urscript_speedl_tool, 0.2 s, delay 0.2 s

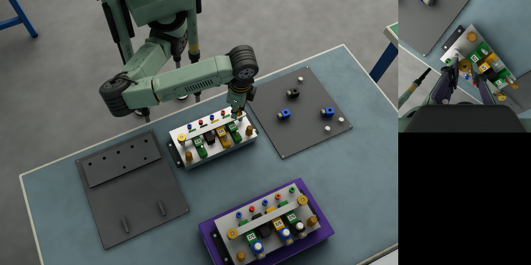R 96 1022 584, -1 100 0, -35 0 -94, 26. Base. Camera 1149, -2 90 44, 100 2 0

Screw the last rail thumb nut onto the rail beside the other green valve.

speedl(in_tool([0.001, -0.005, 0.016, 0.00, 0.00, -0.06]), a=5)
rq_move(254)
set_base([0.000, 0.000, 0.00])
